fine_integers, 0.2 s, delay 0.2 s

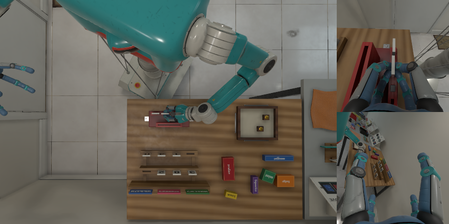R 406 -145 454, 10 98 -15, 99 -12 -10, 126, tips 0 -73 123, 72 0 123, 0 72 123, -72 0 123. L 255 253 59, 38 -67 -64, -38 -74 55, 8, tips 0 11 122, 10 0 123, 0 -10 122, -10 0 123. Base. Camera 253 265 1048, -1 -1 -100, -49 87 0
40556,-14489,45362,-14489,-11799,-11349,12610,0,-7256,12322,7237,0,12328,0,7237,12328,-7237,0,12328,25497,25324,5855,23409,-2969,6567,756,0,1087,12194,966,0,12284,0,-1010,12241,-1013,0,12256,0,0,0

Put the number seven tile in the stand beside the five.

40570,-14487,45356,-14489,-11801,-11351,12610,0,-7253,12323,7235,0,12329,0,7235,12329,-7235,0,12329,25476,25351,5826,23410,-2965,6561,1729,0,1663,12236,1536,0,12321,0,-1548,12264,-1564,0,12287,-8,1,1
